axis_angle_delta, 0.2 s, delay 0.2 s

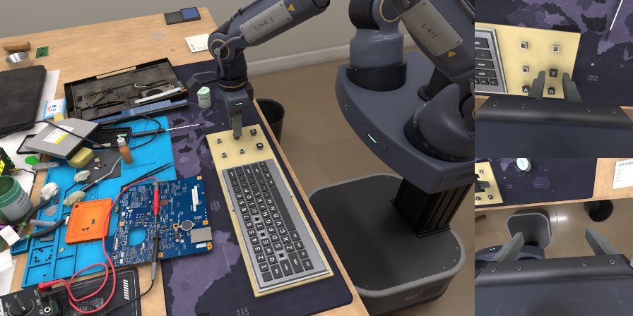R 392 -318 305, 0 0 -100, 0 -100 0, 110. L 493 -54 45, 0 1 -100, 0 -100 -1, 30. Base. Camera 634 619 596, -15 -71 -69, -97 26 -6

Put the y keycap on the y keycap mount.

right position: 0.0 0.0 0.0; rotation: -0.71 -0.70 -0.04 0.1
left position: 0.0 0.0 -0.5; rotation: -0.92 -0.35 -0.18 0.1
base: 0.0 0.0 0.0
